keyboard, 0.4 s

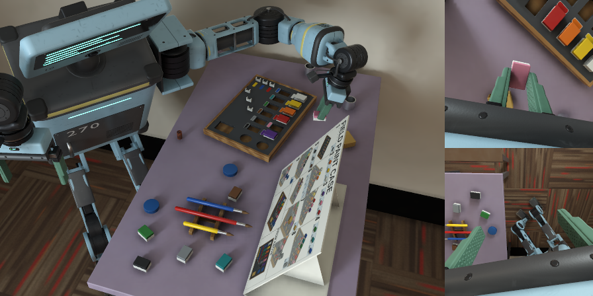R -394 735 641, 0 100 0, -100 0 5, 110. L 296 957 1088, -24 97 3, 8 -1 100, 25. Base. Camera 1060, -1 71 70, 100 1 0

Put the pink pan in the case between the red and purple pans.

L> a83 f7 w16 e17 x25
